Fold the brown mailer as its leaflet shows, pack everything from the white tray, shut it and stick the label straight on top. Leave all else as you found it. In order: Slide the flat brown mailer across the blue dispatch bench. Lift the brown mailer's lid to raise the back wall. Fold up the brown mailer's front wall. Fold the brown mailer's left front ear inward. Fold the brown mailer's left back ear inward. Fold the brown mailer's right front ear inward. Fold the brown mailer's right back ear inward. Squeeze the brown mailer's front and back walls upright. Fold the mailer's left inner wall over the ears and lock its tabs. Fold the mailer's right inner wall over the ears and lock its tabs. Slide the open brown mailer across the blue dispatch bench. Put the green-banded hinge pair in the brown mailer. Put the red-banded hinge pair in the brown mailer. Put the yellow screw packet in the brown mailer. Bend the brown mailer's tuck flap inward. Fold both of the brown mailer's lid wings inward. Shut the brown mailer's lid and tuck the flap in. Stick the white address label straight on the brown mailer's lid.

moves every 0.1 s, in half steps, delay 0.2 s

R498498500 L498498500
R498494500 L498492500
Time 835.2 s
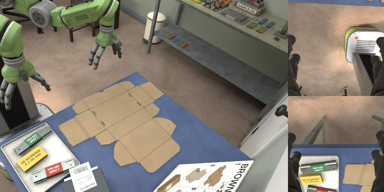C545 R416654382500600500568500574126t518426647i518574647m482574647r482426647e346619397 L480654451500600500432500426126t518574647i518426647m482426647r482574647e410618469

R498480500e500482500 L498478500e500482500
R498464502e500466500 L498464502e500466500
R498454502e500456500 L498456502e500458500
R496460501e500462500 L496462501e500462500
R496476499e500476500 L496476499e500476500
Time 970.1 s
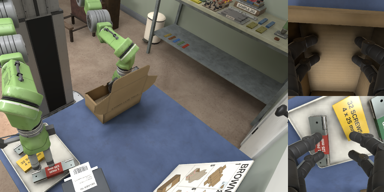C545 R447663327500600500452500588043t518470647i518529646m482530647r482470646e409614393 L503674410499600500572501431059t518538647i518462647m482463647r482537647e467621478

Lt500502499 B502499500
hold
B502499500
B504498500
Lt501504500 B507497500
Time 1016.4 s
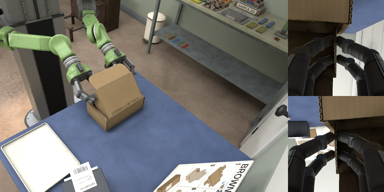C545 R478652384563543435573496568002t518491646i518509646m482509646r482491647e364628441 L510651416565543437568504573000t518505646i518492646m482494646r482506646e443632527

Rt501492501i500505501r500493500
Rr500497500
Rt500501500
Rm500501500
R498500502
R482496516
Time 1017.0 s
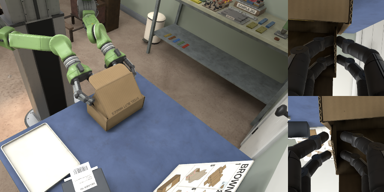C545 R478652384563544435573496568017t519482647i518515647m482515647r482484647e364628441 L510651416565543437568504573000t518505646i518492646m482494646r482506646e443632527

R468494528t500498500i500503500m500503500r500498500e464504497 Le500498498
R461494523503502504500t500492500i500509500m500509500r500492500e466508500 Le500496498
R463494505507504509500t500487500i500514500m500514500r500487500e481508504 Le500496498
R455490474515506522500t500485500i500516500m500515500r500485500
R446486451524508533500i500511500m500511500r500489500
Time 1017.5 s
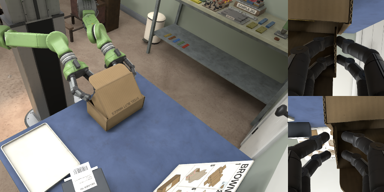C545 R473651388562545436573496568021t518481647i518518647m482519647r482481647e358629440 L510651416565543437568504573000t518505646i518492646m482494646r482506646e443632527

R451472439529508538500
R465458441530508536500
R480440439528508536500
R487432442525504538500
R499436460518488535500 Lm500530480r500472483
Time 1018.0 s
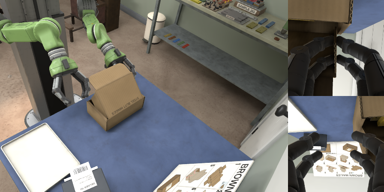C545 R461647378544570444577502564051t518466647i518534647m482534647r482467647e367624444 L510651416565543437568504573000t518505646i518492646m482494646r482506646e443631527

R510452481510468532500
R522464501506448533500
R529466512504436533500
R532468516504430533500
R534470516504428533500
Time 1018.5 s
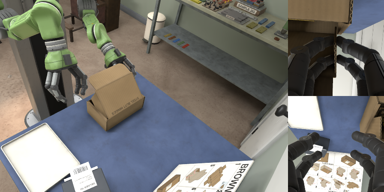C545 R461634370528587461562515577052t518466647i518534647m482534647r482466647e388615433 L510651416565543437568504573000t518505646i518492646m482494646r482506646e443631527

R538470519504426531500
R543474526504426531500
R555486543508428529500
R567494561513428528500
R575500572515428528500
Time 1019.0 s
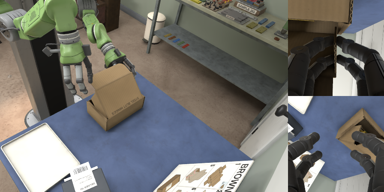C545 R471626375521596480498521598052t518466647i518534647m482534647r482466647e403608423 L510651416565543437568504573000t518505646i518492646m482494646r482506646e443631527

R577504574515430526500
R566506565513440522500
R550508551512454518500
R528520530508472513500
R512534514509486509500 Lt500484491i500524487m500523486r500478488
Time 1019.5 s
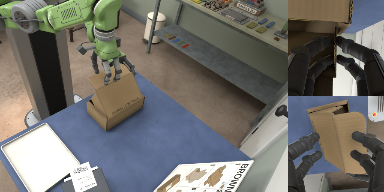C545 R489626392503600499439502579052t518466647i518534647m482534647r482466647e421594420 L510651416565543437568504573000t518505646i518492646m482494646r482506646e443631527

R503534506511496509500 Lt500494498i500509497m500509497r500492497
R498522502511500509500 Lt500501500i500499500m500499500r500501500
R498510500 Lt500501500i500499500r500501500
Lt500501499i500498499m500499499r500501499
R498500500500500500500 Lt500501499m500498499r500502499
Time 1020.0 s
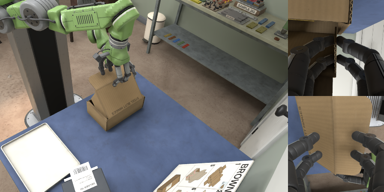C545 R493633397492599508429488569052t518466647i518534647m482534647r482466647e429591419 L510651416565543437568504573000t518506647i518491647m482492646r482507646e443631527

R496498501 Lt500506500i500495500m500495500r500505500
Lt500509500i500494501m500492501r500507501
Lt501509500m500495501
hold
R498500500 Lt501500500
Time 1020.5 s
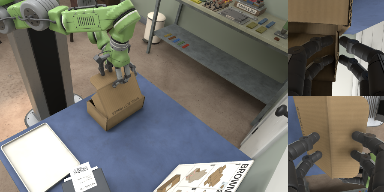C545 R493633397491599509429487569052t518466647i518534647m482534647r482466647e429590418 L510652416565544437568504573011t518514647i518487646m482487646r482513646e443631527

R498500498 L498500500t500498500
hold
hold
hold
R496506501503500504500 L498498500
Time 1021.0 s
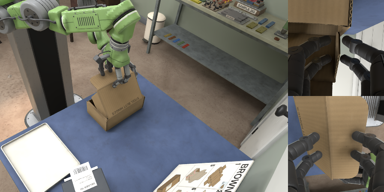C545 R493633397491599509429487569052t518466647i518534647m482534647r482466647e429590418 L510652415565544437568504573016t519516646i518484647m482485647r482516646e443631527

R496512501509500509500 L496498503
R498510502 L482496516
R498504500 L468494532t500503500i500497500m500496500r500503500
L473492539504498502500t500508500i500491500m500491500r500509500
L491492539509496507500t500513500i500486500m500486500r500514500
L522490547522492517500t500513500i500486500m500486500r500514500
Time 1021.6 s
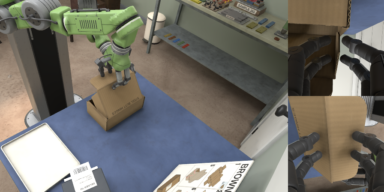C545 R493635397486598513430481568052t518466647i518534647m482534647r482466647e431589417 L507652418565544438568504573017t519517646i518484647m482484647r482516647e443630531

R498500500 L547484556533490526500r500510500
R498506502 L558468550538490531500
R496512503498500498500 L558452536538490531500
R494516503497500496500 L557438523537492527500
R494516503 L555436515535500525500t500503500i500497500m500497500r500503500
